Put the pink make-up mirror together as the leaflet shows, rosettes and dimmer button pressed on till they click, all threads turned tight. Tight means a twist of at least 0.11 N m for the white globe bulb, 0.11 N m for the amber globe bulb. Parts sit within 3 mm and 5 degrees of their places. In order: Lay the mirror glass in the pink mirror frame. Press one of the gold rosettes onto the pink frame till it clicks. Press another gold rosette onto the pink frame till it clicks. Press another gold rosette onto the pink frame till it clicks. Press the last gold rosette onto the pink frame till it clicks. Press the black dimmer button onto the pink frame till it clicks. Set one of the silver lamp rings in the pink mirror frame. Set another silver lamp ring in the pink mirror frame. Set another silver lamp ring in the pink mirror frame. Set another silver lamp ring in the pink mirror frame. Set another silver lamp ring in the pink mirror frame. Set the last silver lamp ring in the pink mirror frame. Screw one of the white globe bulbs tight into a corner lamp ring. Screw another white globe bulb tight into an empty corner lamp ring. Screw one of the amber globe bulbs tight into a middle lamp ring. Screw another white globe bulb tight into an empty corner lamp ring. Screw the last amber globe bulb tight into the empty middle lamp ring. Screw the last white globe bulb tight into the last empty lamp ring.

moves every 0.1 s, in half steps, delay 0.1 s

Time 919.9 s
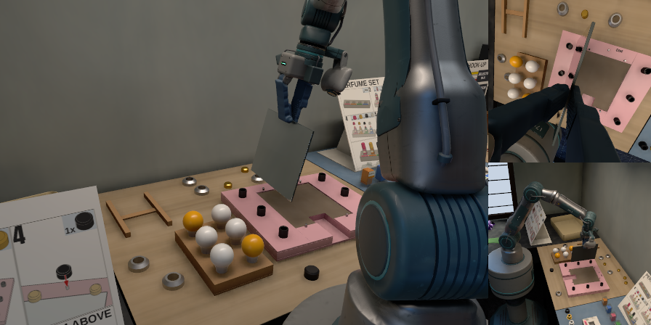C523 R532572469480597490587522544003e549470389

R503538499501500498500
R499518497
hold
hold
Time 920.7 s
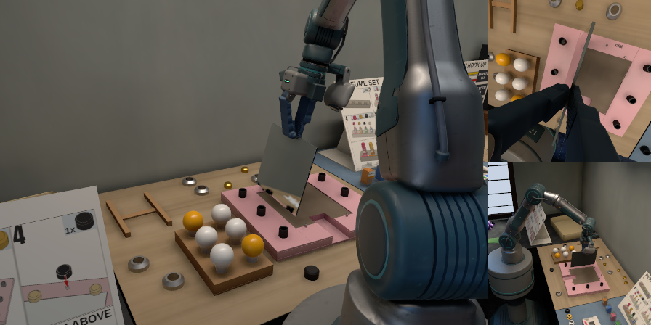C523 R534581469481598493588520544003e549470390

R504516488
R501514494502502501500
R500510496
hold
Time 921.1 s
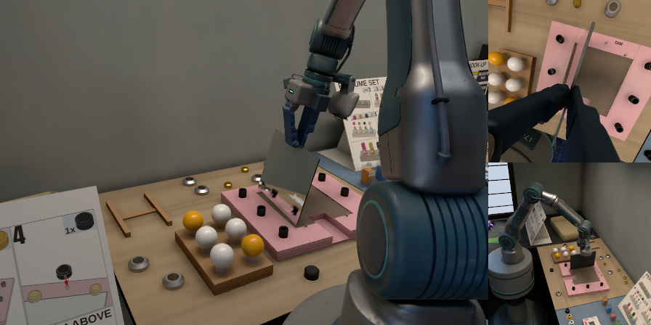C523 R535585467480598496588520543003e550470389

R501498494
R503496490
R503496486
R500498491498498499500
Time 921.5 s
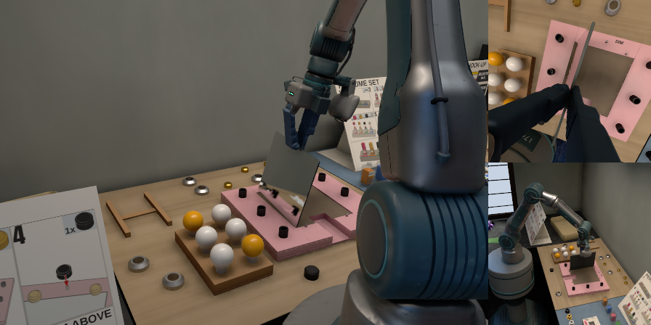C523 R535585466479598496588520543003e550469388

R495500502495498497500
R491502509493498496500
R489502508493498496500
R488498501
